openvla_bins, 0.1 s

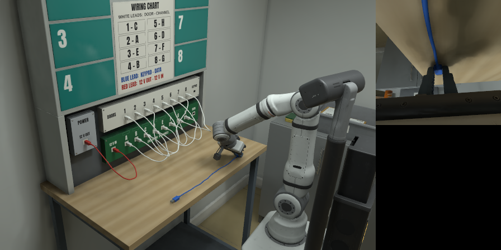R 231 131 1572, 42 47 77, -76 -27 58, 14. Base. Camera 774, 2 -91 -41

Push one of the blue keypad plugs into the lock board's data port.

128 124 126 128 128 128 0 128 128 128
